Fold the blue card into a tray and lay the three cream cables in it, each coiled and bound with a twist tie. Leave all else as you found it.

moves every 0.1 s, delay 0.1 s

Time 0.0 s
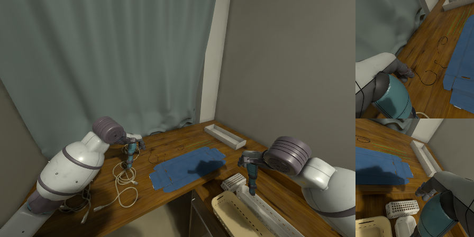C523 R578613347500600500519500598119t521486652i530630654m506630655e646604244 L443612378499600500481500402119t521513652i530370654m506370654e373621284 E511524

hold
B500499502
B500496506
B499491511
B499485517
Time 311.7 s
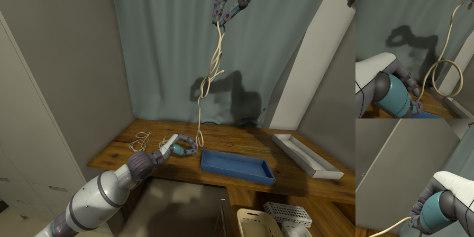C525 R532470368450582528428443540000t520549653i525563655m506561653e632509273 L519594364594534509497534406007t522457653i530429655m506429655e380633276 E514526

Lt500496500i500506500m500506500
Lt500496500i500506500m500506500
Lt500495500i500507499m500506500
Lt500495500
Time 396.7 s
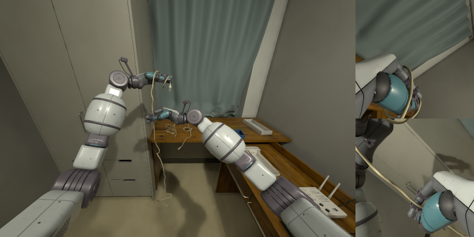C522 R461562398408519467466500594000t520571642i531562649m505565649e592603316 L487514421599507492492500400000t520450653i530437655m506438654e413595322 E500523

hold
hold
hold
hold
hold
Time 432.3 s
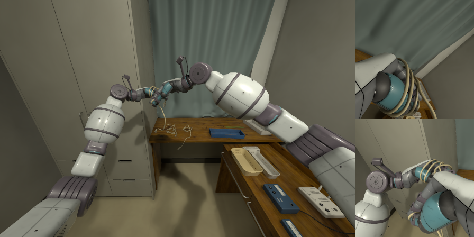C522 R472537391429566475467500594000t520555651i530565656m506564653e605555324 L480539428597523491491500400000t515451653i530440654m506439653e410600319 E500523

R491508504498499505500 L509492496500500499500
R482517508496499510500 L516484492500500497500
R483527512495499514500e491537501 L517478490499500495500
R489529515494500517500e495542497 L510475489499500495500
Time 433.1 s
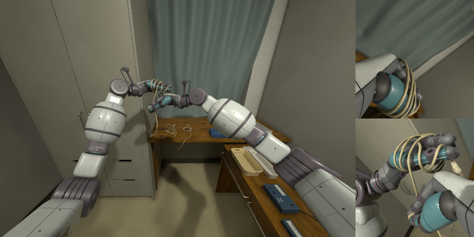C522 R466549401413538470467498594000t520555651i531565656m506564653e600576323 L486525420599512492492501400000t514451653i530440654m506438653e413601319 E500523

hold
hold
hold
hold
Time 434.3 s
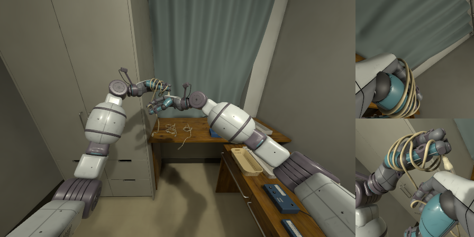C522 R465549401412537471468496594051t521523653i533596654m506592655e600580322 L486525420599510491490502401000t514451653i530440654m506438653e414603319 E500523

Ri492503499
Ri492500499
Ri493498500
Ri493497500
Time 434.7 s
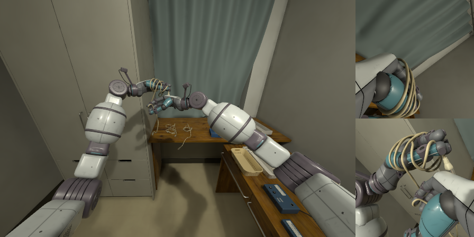C522 R465549400411537472468495595054t521522653i531600653m506593655e601580322 L485525420599510490490502401000t514451653i530440654m506438653e414602319 E500523

Ri494496500
Ri494496500
hold
Ri495498500
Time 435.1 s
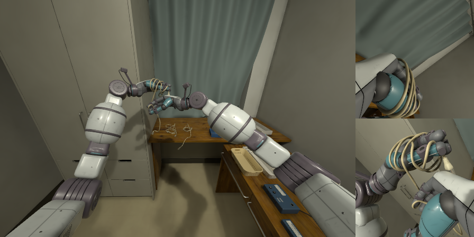C522 R465549401411537472468495595051t521522653i529594654m506593655e601580322 L485525420599509490490503401000t514451653i530440654m506438653e414602319 E500523

hold
hold
Ri496501500
Rm500501500
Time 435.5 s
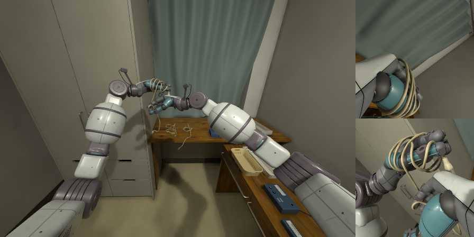C522 R466549401411537472468495595050t521522653i529592654m506593655e601580322 L486525420599509490490503401000t514451653i530440654m506438653e414603319 E500523

R501512503t500496500i495506500m500504500
R509511507t500495500i495508500m500505500
R515510511i495508500
R518510513i496506500
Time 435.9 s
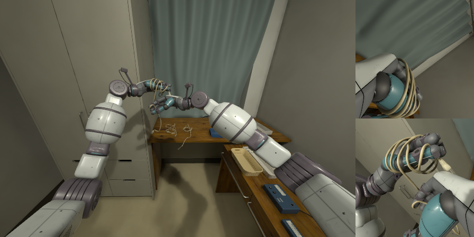C522 R468549402411537472468495594056t521520653i529595655m506596655e601580321 L486525420599509490490503401000t514451653i530440654m506438653e414603319 E500523

R519509514i496505499
R520508514
R521507514e503496500
R522507515e503495500
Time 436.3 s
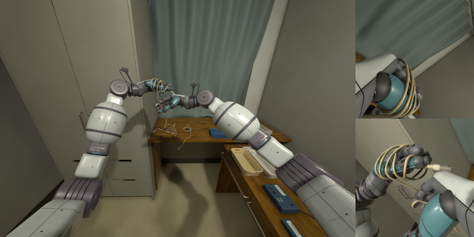C522 R475549406412537470466496594060t521518653i530597655m506598655e602581321 L486524420599510490490502401000t514450653i530440654m506437654e414602319 E500523

R517508513i495506499e502496500
R510508509
Ri494507499
Ri494508500
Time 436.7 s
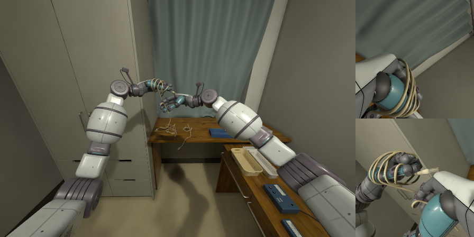C522 R481549410412537469465495594059t521518653i531595654m506598655e603580320 L487525420599509490490503401000t514450653i530440654m506437654e415602319 E500523

Ri494509500
Ri493509500
hold
Ri493508499
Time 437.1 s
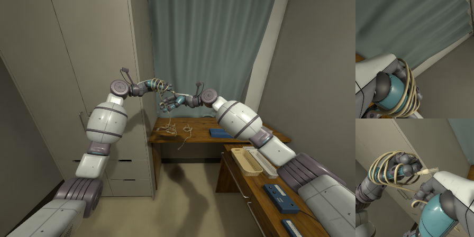C522 R481549409412537469465495594060t521518653i531598655m506598655e603580321 L487524420599509490490503401000t514450653i530440654m506437654e415602319 E500523

hold
hold
Ri492508499
hold
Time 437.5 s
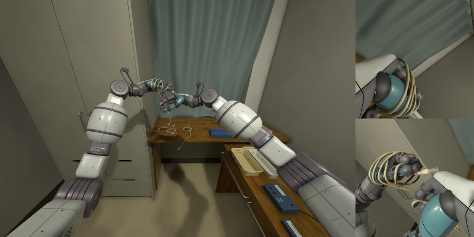C522 R481549409412537469465495594060t521518653i531598655m506598655e603580321 L487524420599509490490503401000t514450653i530440654m506437654e415602319 E500523

hold
hold
hold
hold
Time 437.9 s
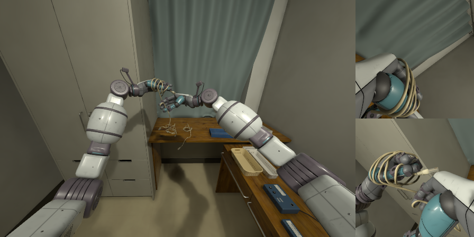C522 R481549409412537469465495594060t521518653i530598655m506598655e603580320 L487525420599509490490503401000t514450653i530440654m506437654e415602319 E500523

Ri492509499
hold
hold
hold
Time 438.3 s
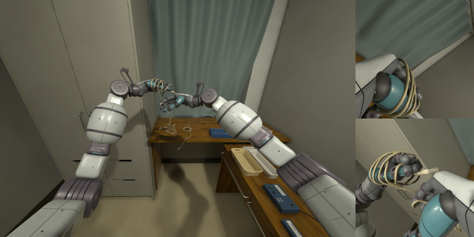C522 R481549409412537469465495594060t521518653i530598655m506598655e603580321 L487525420599509490490503401000t514450653i530440654m506437654e415602319 E500523

hold
hold
hold
Ri492509498
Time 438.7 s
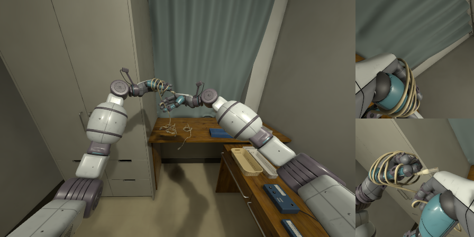C522 R481549409412537469465495594060t521518653i530598655m506598655e603580320 L487525420599509490490503401000t514450653i530440654m506437654e415602319 E500523

hold
hold
hold
Ri492508499
R504509504494501501500
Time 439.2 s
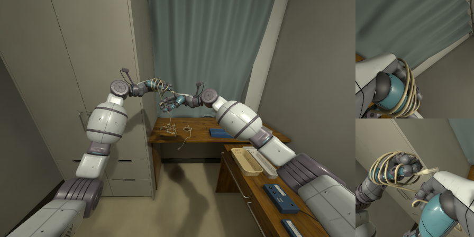C522 R481549409412537469465495594060t521518653i530598654m506598655e603580320 L487525420599509490490503401000t514450653i530440654m506437654e415602319 E500523

R507508502491501508500
R509507502489501513500
R510507502488501515500
R509506501488501516500i494507500
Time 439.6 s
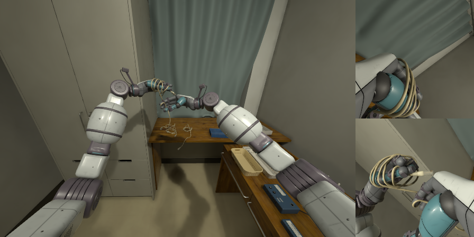C522 R482548409409525467465495594061t521518653i529599654m506598655e603587319 L487525420599510490490502401000t514450653i530440654m506437654e415602319 E500523

R508502499489500517500i497504500
R506498496491500517500i497501500
R507499496492500516500i498499500
R509499496493500516500i500498500e495527488 Lt509474491i499514494m500507497
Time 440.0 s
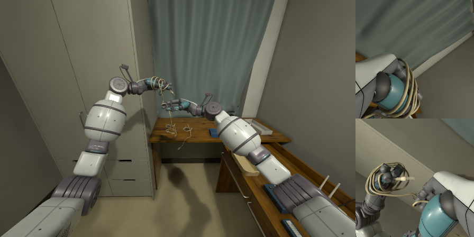C522 R485548409406502466465499594064t521517653i523604654m506598655e600599314 L487523419599512491491501400000t514450653i530440654m506437654e413600320 E500523

R511498496494500516500i502497500 Lt509481494i499510496m500505498
R512498495494500515500i503495500 Lt508484495i499508497m500504498
R513498494495500513500i503496500
R514498494495500512500i505497501
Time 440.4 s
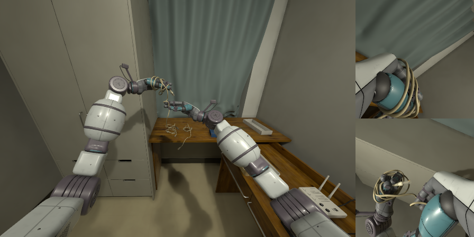C522 R489546407409476467466500594062t521517653i524601654m506598655e598610309 L487523419599513491491500400000t514451653i530440654m505437654e413600320 E500523

R514500494496500510500
R514501494497499508500
R514501495498499506500
R512503496499500504500
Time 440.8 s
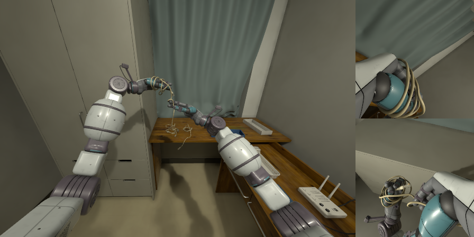C522 R496545404413461469466500594061t521517653i529598655m506598655e596619304 L487523420599513491491500400000t514451653i530440654m505437654e413600320 E500523

R512504497
R512504497500500501500
R512504497
R509504498
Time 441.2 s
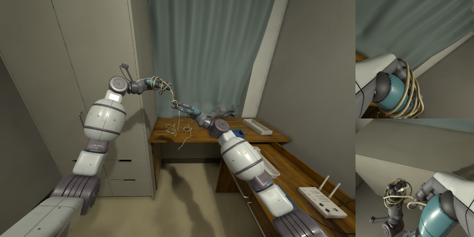C522 R501546403415458469466500594061t521517653i529598655m506598655e598622301 L487523420599513491491500400000t514451653i530440654m505437654e413600320 E500523

hold
R501500500
hold
hold
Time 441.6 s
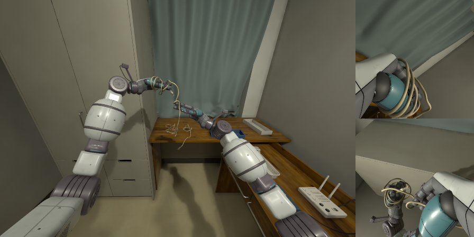C522 R503547402415458469466500594061t521517653i529598655m506598655e599623299 L487523420599513491491500400000t514451653i530440654m505437654e413600320 E500523

hold
hold
hold
R501500500
